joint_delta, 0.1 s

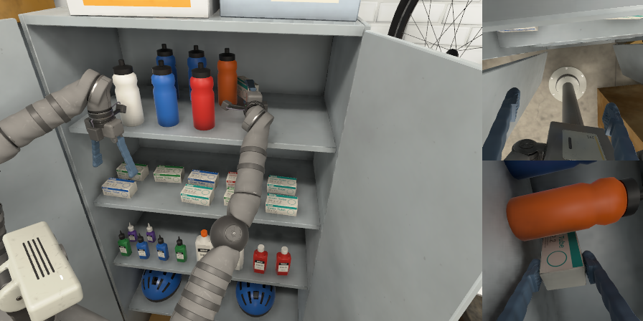R joints 117 9 -61 22 -99 46 -119, 853 -124 383, 88 47 0, 2 -3 100, 59. L joints 166 10 -143 65 -70 139 156, 425 143 248, 0 0 -100, 0 -100 0, 124. Camera -138 -512 772, 78 33 -54, 39 -92 1

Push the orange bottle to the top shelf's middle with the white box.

R495508512510516512475497
